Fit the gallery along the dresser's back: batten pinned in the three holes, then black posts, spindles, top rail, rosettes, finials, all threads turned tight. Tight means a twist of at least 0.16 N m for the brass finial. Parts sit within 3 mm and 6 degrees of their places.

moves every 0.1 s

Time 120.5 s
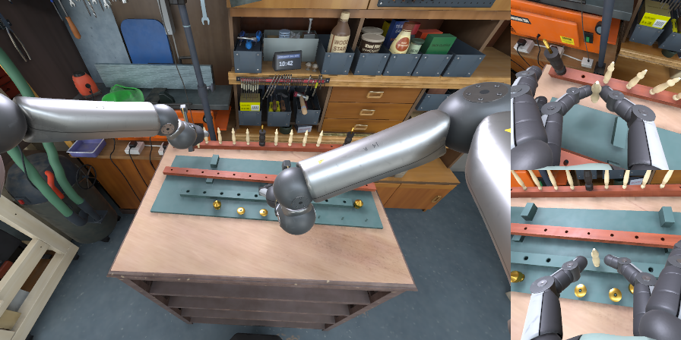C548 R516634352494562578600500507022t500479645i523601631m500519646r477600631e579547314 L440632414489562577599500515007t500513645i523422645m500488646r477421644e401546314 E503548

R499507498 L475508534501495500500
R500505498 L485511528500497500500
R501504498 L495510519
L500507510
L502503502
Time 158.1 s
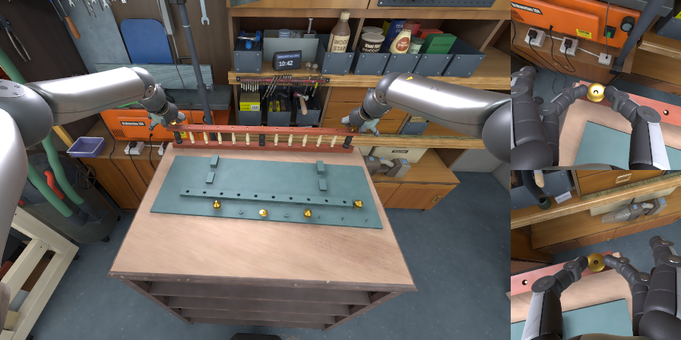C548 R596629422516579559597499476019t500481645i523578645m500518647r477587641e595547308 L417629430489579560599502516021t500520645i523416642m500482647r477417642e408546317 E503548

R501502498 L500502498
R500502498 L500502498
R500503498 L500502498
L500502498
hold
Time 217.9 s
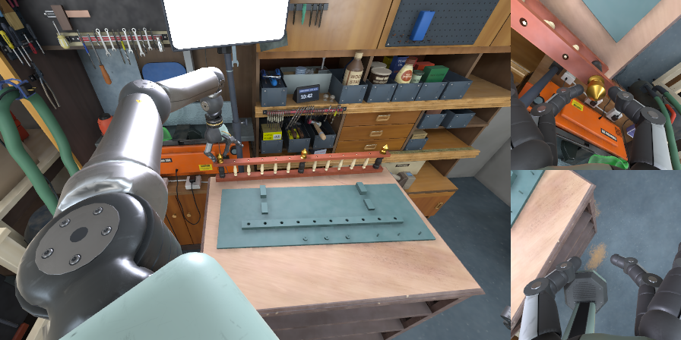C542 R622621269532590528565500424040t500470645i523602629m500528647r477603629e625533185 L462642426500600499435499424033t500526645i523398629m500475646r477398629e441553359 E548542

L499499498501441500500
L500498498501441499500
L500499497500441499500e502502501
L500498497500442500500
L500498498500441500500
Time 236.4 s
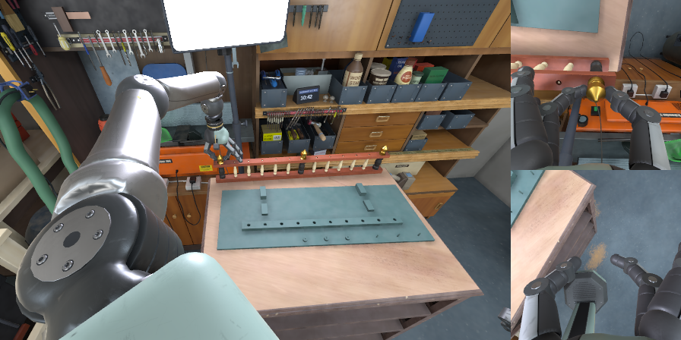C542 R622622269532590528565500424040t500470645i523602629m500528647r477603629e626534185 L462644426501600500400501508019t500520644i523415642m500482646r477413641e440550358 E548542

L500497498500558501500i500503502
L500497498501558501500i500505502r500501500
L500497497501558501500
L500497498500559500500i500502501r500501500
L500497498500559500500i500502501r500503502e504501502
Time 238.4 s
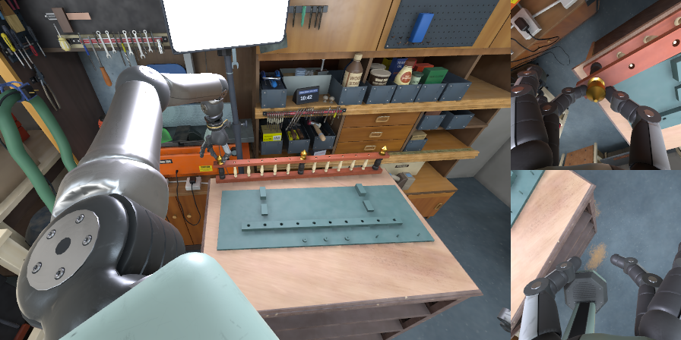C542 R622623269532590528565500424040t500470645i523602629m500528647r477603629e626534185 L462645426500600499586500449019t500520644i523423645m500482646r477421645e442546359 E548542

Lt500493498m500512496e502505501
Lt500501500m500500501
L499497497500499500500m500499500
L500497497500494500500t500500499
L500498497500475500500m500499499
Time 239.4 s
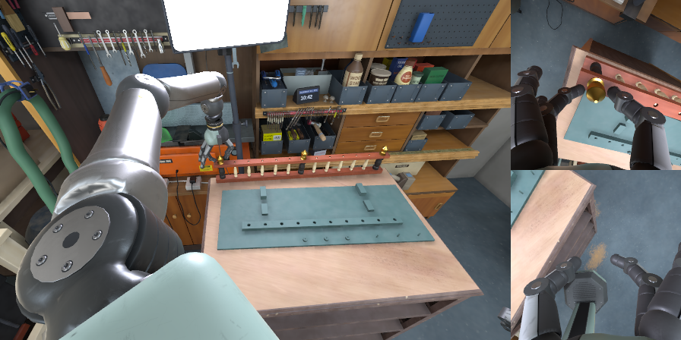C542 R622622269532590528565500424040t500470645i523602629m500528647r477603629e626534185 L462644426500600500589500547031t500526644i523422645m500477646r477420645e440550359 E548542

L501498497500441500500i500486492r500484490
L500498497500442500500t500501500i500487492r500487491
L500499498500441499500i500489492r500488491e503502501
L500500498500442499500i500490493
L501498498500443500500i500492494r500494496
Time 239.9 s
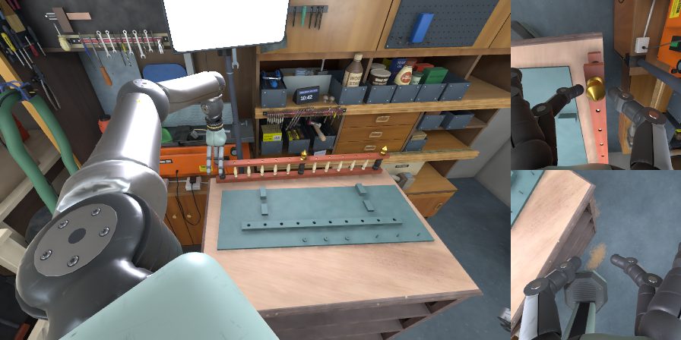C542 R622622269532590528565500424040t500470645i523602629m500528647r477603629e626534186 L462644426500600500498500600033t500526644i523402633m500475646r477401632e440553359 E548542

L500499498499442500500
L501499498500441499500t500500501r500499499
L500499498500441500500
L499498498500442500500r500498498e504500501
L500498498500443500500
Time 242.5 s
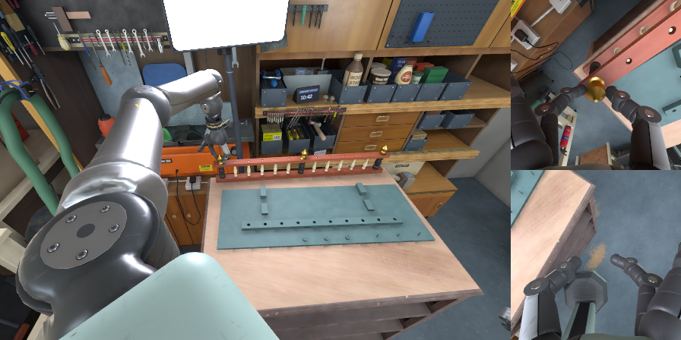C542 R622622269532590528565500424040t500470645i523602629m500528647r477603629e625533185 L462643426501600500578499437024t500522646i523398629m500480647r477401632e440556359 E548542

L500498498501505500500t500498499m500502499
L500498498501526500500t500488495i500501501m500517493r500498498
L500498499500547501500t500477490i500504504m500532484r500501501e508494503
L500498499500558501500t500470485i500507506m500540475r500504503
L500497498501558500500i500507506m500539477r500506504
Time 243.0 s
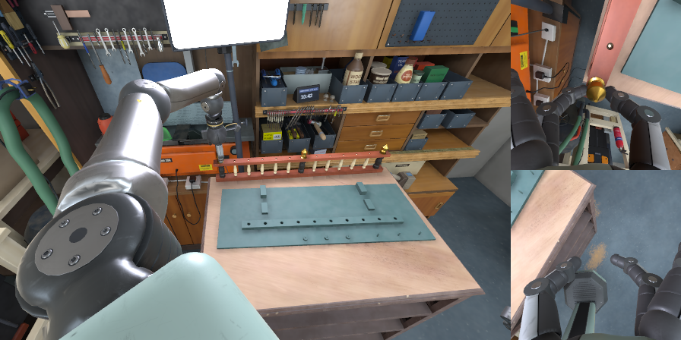C542 R622621269532590528565500424040t500470645i523602629m500528647r477603629e625533185 L462643426500600500519500402019t500520644i523402634m500482646r477404635e441553359 E548542

L500498498501547500500i500507505m500539476r500506504
L500497498500535500500t500472486i500507505r500507504
L500497498500529500500r500507504
L500497498500528500500i500506504r500507504
L500497498501528500500i500505503r500507504
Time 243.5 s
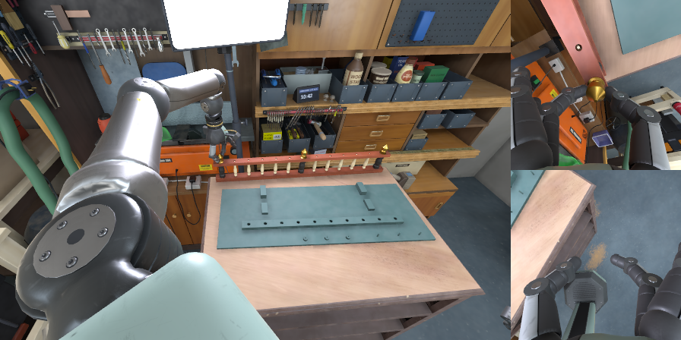C542 R622621269532590528565500424040t500470645i523602629m500528647r477603629e625533185 L462643426500600500457500410019t500519644i523412640m500482646r477415641e440552359 E548542

L500497498501527500500r500507504
L500497498500528500500i500503502r500507503e506495503
L500497498500528500500i500503502
L500497498500528500500
L500497498501528500500i500501500
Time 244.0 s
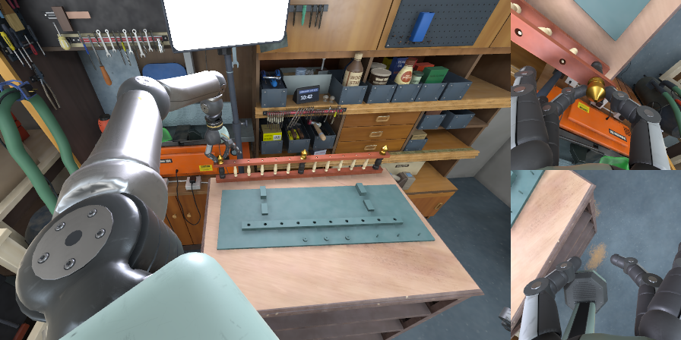C542 R622622269532590528565500424040t500470645i523602629m500528647r477603629e625533185 L462644426501600499417500444019t500519644i523416643m500482646r477423645e441551359 E548542

L500497498501527500500
L500496498500527501500
L500496498500528501500i500502501
L500497498501528500500i500504502
L500497498501528500500
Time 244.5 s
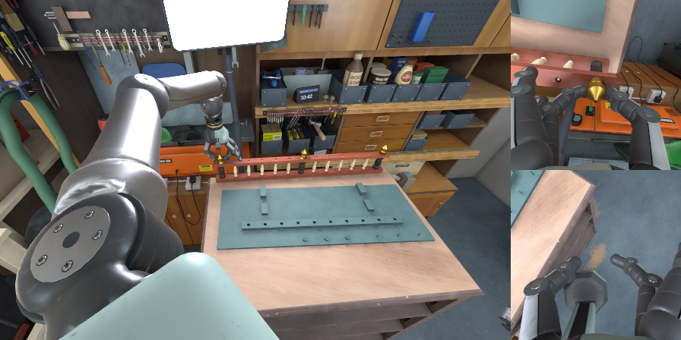C542 R622622269532590528565500424040t500470645i523602629m500528647r477603629e625533185 L462644426501600500400501492019t500519644i523419644m500482646r477423645e440550358 E548542

L500496498500528500500
L500496497500528500500
L501497497501528501500
L500497497501527501500
L500496498500527500500
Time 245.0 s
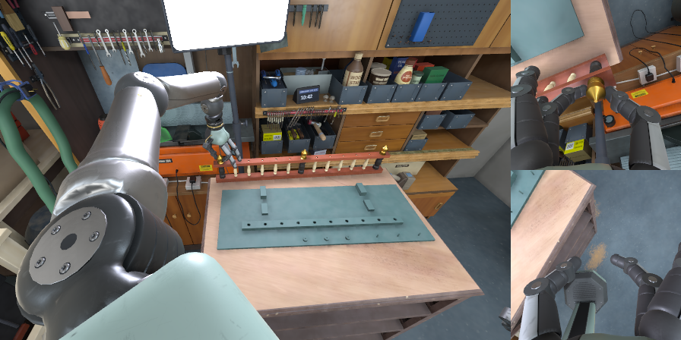C542 R622622269532590528565500424040t500470645i523602629m500528647r477603629e626533185 L463644426501600500410501543019t500519644i523420644m500482646r477423645e440549358 E548542

L500496498500528500500
L500497498501528500500
L500497498501528500500
L500497498500527501500
L500497498500527501500e505502503
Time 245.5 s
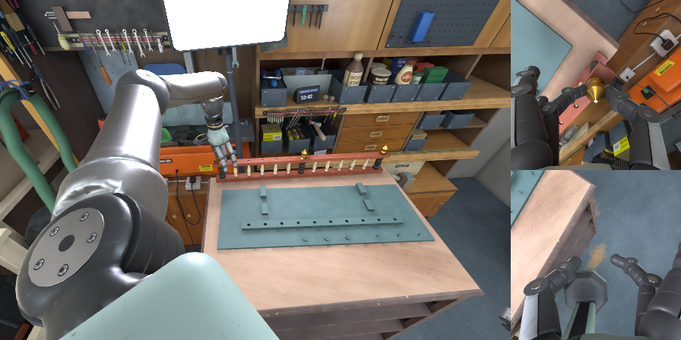C542 R622622269532590528565500424040t500470645i523602629m500528647r477603629e626533185 L463644426500600499443501582019t500519644i523420644m500482646r477423645e441548359 E548542

L500497498501528500500
L500497498501528500500
L500496498501528501500
L500496498501528501500e503502501
L500496498501527500500e504505500
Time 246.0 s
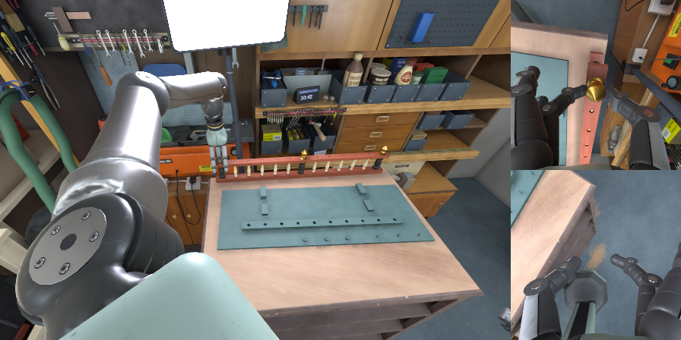C542 R622622269532590528565500424040t500470645i523602629m500528647r477603629e626533185 L462644426500600500492500600019t500519644i523420644m500482646r477423645e441549359 E548542

L500497498500527500500
L500496498501527500500
L500497498501528500500
L500497498501528500500
L500497498501528500500e504501501
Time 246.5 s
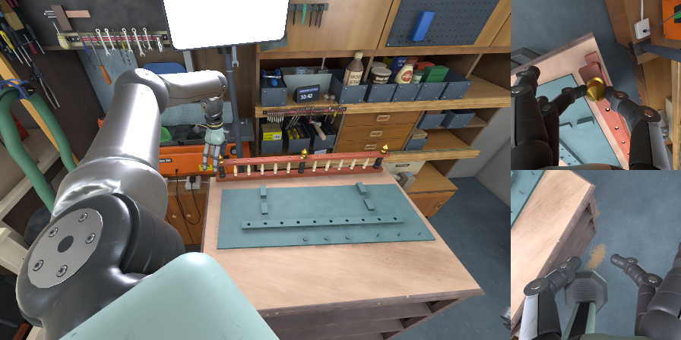C542 R622621269532590528565500424040t500470645i523602629m500528647r477603629e625533185 L463643426500600500543500590019t500519644i523420644m500482646r477423645e441548358 E548542

L500496498501528500500
L499496498501528500500
L499497498500528500500e503502502
L499497498500527500500
L499497498501528500500
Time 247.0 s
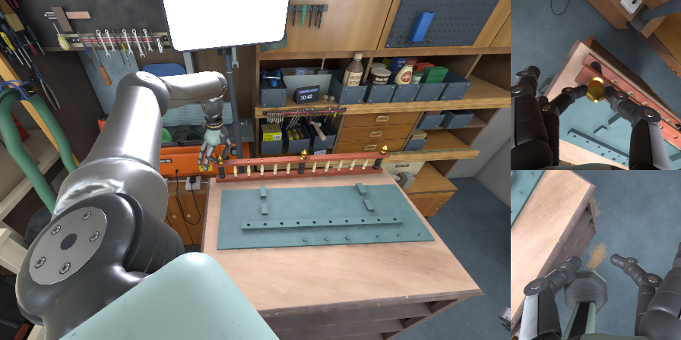C542 R622622269532590528565500424040t500470645i523602629m500528647r477603629e625533185 L462644426500600499582500557019t500519644i523420644m500482646r477423645e441549359 E548542

L500496498501528500500
L500496498501527500500e502503501
L499496498501528500500
L499497497500526500500
L499497497500520500500
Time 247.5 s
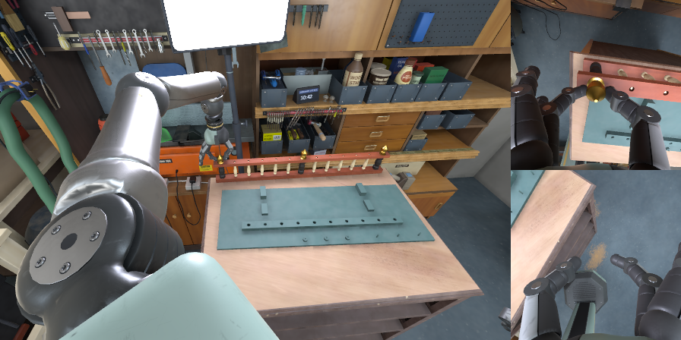C542 R622622269532590528565500424040t500470645i523602629m500528647r477603629e625533185 L462644426500600500599500511019t500519644i523420644m500482646r477423645e441549358 E548542

L500498498501495500500
hold
hold
hold
hold
L500497498500508500500
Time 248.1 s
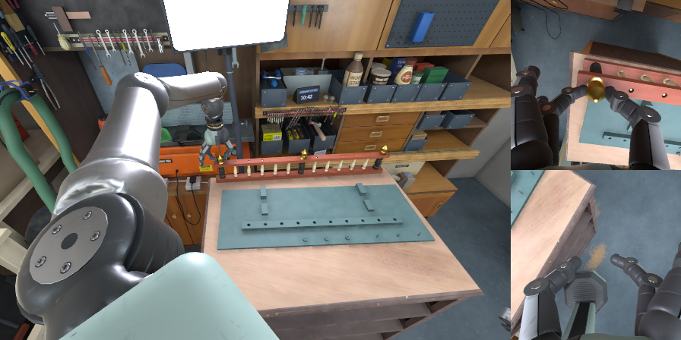C542 R622622269532590528565500424040t500470645i523602629m500528647r477603629e625533185 L462644426500600500598500518019t500519644i523420645m500482646r477423645e440549359 E548542

L500497498500514500500
L500497498500511500500
hold
hold
hold
hold
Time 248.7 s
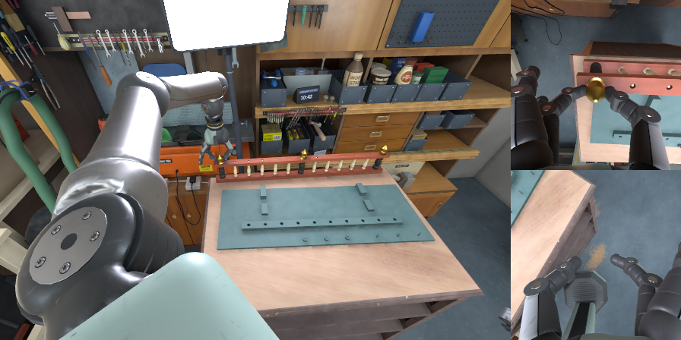C542 R622622269532590528565500424040t500470645i523602629m500528647r477603629e626533185 L462644426500600500600500505019t500519644i523420645m500482646r477423645e441549359 E548542

hold
L500496498
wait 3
L500496497500506499500
L500496497500510499500
L500496498501507500500
hold
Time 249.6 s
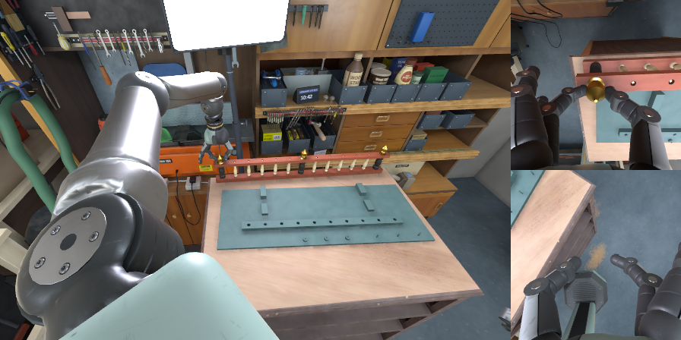C542 R622622269532590528565500424040t500470645i523602629m500528647r477603629e625533185 L462644426500600500600500496019t500519644i523420645m500482646r477423645e441549358 E548542

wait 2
Lt500486495m500522491
L500497497500500500500t500501500m500501500
L500497497500499500500m500499500
L500497498500495500500
L500496498500477499500t500500499m500500499
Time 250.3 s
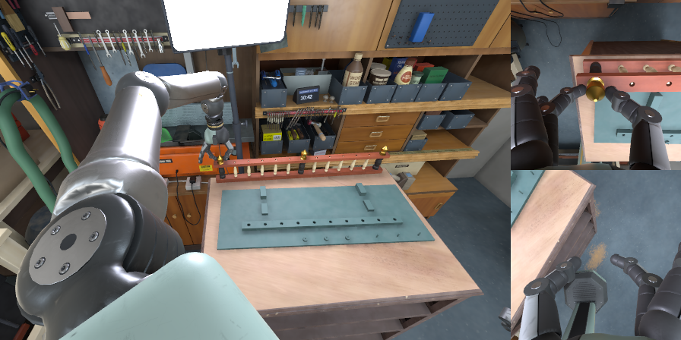C542 R622622269532590528565500424040t500470645i523602629m500528647r477603629e626533185 L463644426500600500600500504024t500521645i523420645m500479647r477423645e441549359 E548542

L500494498500457499500t500501500i500499499m500500499r500498499
L499492497500447500500t500505500i500497499m500497500r500497499
L500490497500445500500i500487493m500496500r500486493
L500487497500444500500i500486492r500483491
L500485497499444500500i500490493m500498500r500484490
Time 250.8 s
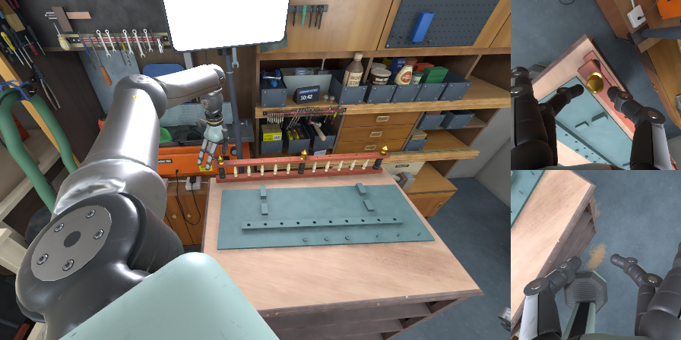C542 R622622269532590528565500424040t500470645i523602629m500528647r477603629e626533185 L463639426500600500550500586033t500526645i523408638m500475647r477407637e439550358 E548542

L500484498500444499500i500494496r500489492e505495500
L500485498500444499500i500496496e503493500
L500487498500443500500r500496496e504495501
L500489498500443500500i500493494r500497497e507497502
L500492498500443500500i500493495r500497497e505496501
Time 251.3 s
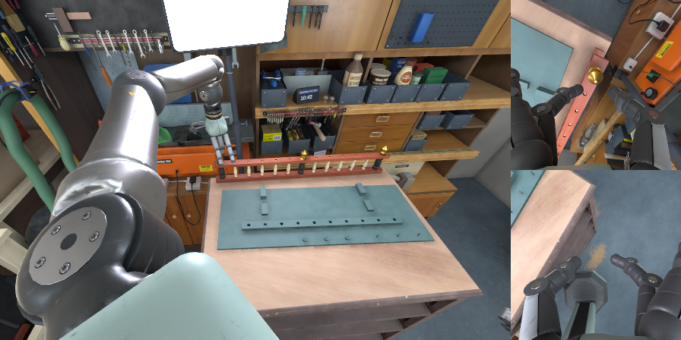C542 R622622269532590528565500424040t500470645i523602629m500528647r477603629e626533186 L463633426500600500458500591033t500526645i523402633m500475647r477401632e439548358 E548542

L500495498500448499500r500497498
L500496498500467500500
Lr500497497
Li500498498
L500499497500500499500i500498498
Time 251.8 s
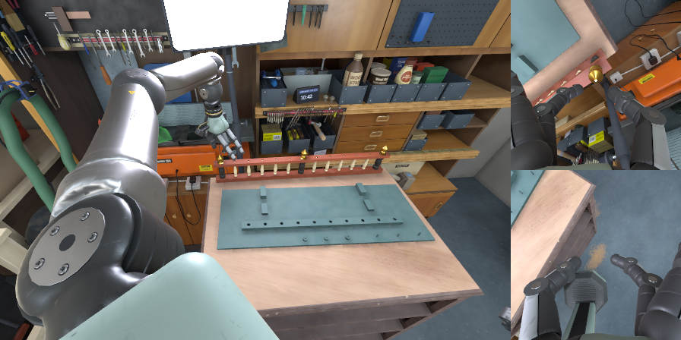C542 R622622269532590528565500424040t500470645i523602629m500528647r477603629e625533185 L463631426500600500420500560033t500526645i523399631m500475647r477398630e439547358 E548542

hold
L500498498500500500500
L500498498
hold
B504497500
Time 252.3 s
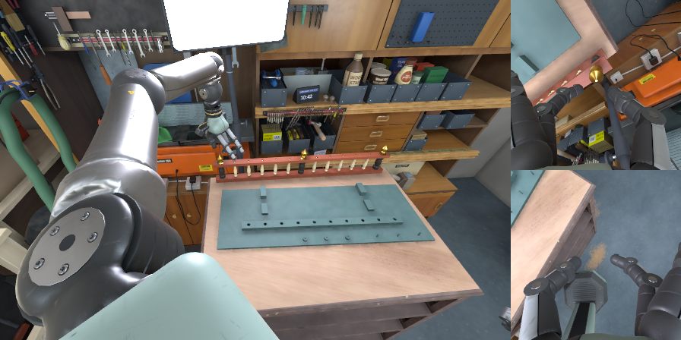C542 R622622269532590528565500424040t500470645i523602629m500528647r477603629e625533185 L463631426500600500420500560033t500526645i523399631m500475647r477398629e439547358 E548542

B512490500
B521483501
B529477502
B536472501
B542467501
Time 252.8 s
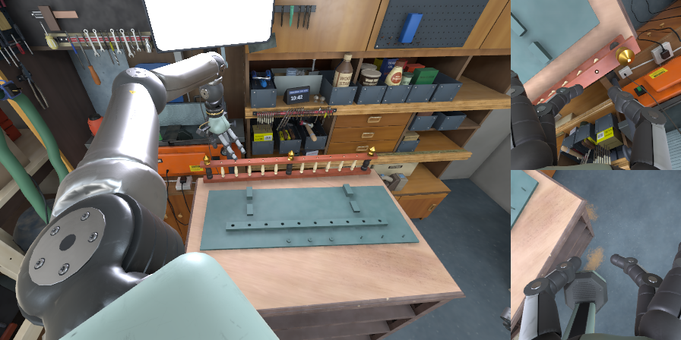C542 R623622269532590528565500424040t500470645i523602629m500528647r477603629e624534185 L464631426500600500420500560033t500526645i523399631m500475647r477398629e438547358 E548542

B546463502
B549460502
B551459502
B551459502
B550460502
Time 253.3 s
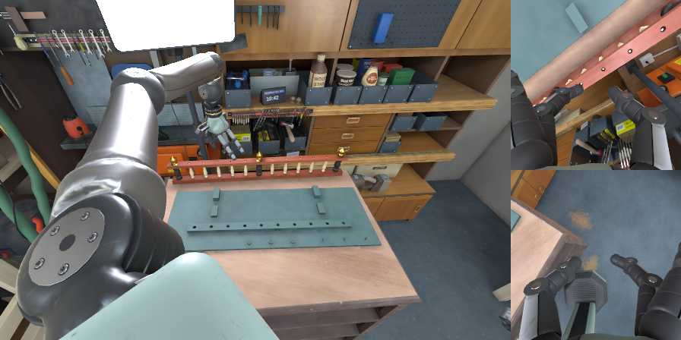C542 R622622269532590528565500424040t500470645i523602629m500528647r477603629e622533185 L463631426500600500420500560033t500526645i523399631m500475647r477398629e436547358 E548542

B547462502
B545464502
B540468501
B533474501
B525480501
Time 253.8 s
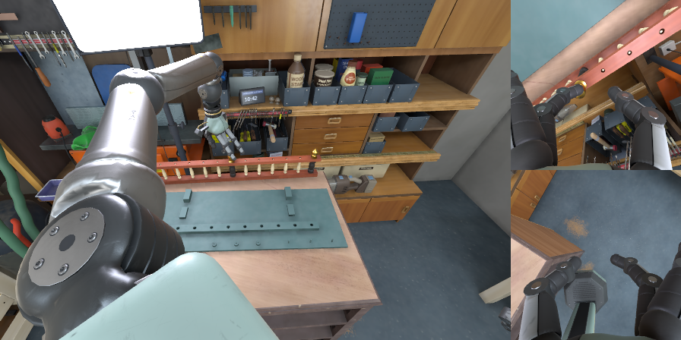C542 R621622269532591528565500424040t500470645i523602629m500528647r477603629e622533185 L462631426500600500420500560033t500526645i523399631m500475647r477398629e435547358 E548542

B518486501
B509492500
hold
hold
hold
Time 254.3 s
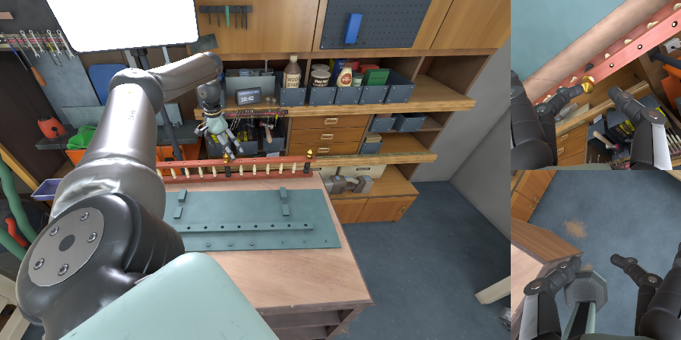C542 R622621269533590528565500424040t500470645i523602629m500528647r477603629e626533185 L462631426500600500420500560033t500526645i523399631m500475647r477398629e439547358 E548542

hold
hold
hold
hold
hold
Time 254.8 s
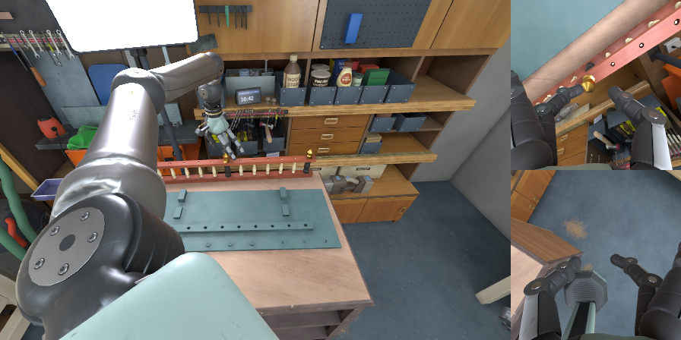C542 R622622269532591528565500424040t500470645i523602629m500528647r477603629e625533185 L463631426500600500420500560033t500526645i523399631m500475647r477398629e439547358 E548542

hold
hold
L502500499500478500500
L504501500500456500500e508499502
L506502500500449500500
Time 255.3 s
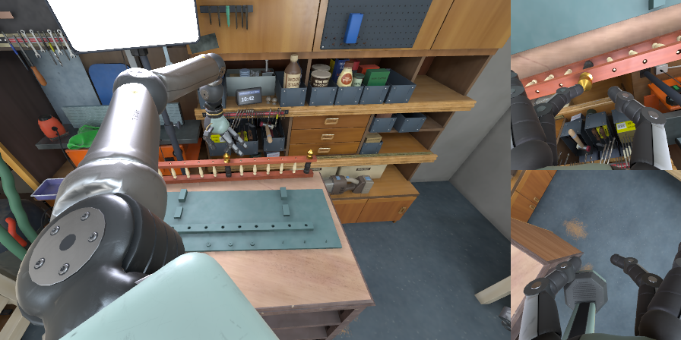C542 R622622269532590528565500424040t500470645i523602629m500528647r477603629e626533185 L464632426500600500402500522033t500526645i523399631m500475647r477398629e441547358 E548542

L506502500500449500500e512501503
L507504500500448500500e515504504
L508505501500448499500e517504503
L507508501500447499500e515503503
L506508501500449500500
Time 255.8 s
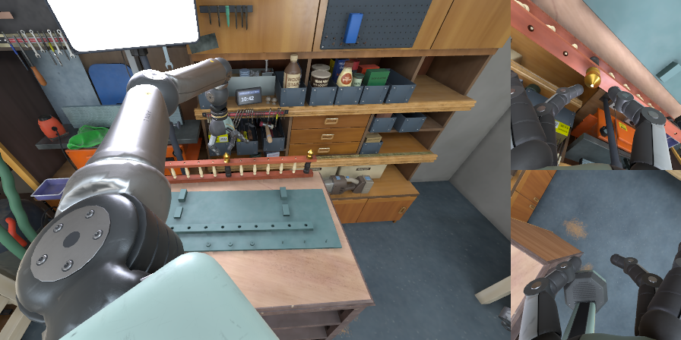C542 R622622269532590528565500424040t500470645i523602629m500528647r477603629e625533185 L468636428500600499427500431033t500526645i523399631m500475647r477398629e446549360 E548542

L504507499500447500500
L502508498500448500500e508507501
L500507498500448500500e505503502
L500506498500448500500
L499506497500447500500e504506502
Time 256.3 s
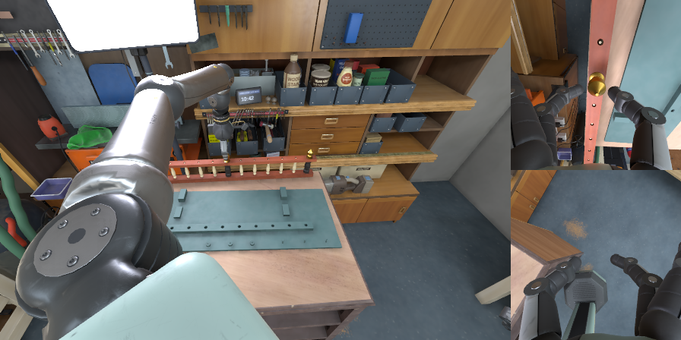C542 R622621269532590528565500424040t500470645i523602629m500528647r477603629e625533185 L468640429500600499517499401033t500526645i523399631m500475647r477398629e448551361 E548542

L499506497500448500500e503505502
L500504497500447500500
R500500498 L500502498500451500500
L500501498500470500500
L500500497
